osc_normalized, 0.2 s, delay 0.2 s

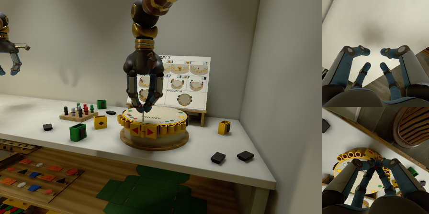R 386 -402 162, 0 0 -100, 27 96 0, 8, tips 0 -13 179, 14 0 178, 0 14 179, -13 0 178. L 640 518 216, 0 0 -100, 0 -100 0, 50, tips 0 35 179, 34 0 178, 0 -35 179, -35 0 179. Base. Camera -138 -578 303, 95 21 -25, 23 -97 4

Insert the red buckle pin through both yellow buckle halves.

[0.001, 0.002, -0.030, 0.000, 0.000, 0.000, 1.00, 0.000, 0.000, 0.000, 0.000, 0.000, 0.000, 0.000, 0.000, 0.000, 0.000, 0.000, 0.000, 0.000, 0.000, 0.000, 0.000, 0.000, 0.000, 0.49, 0.000, 0.000, 0.000, 0.000, 0.000, 0.000, 0.000, 0.000, 0.000, 0.000, 0.000, 0.000, 0.000, 0.000, 0.000]
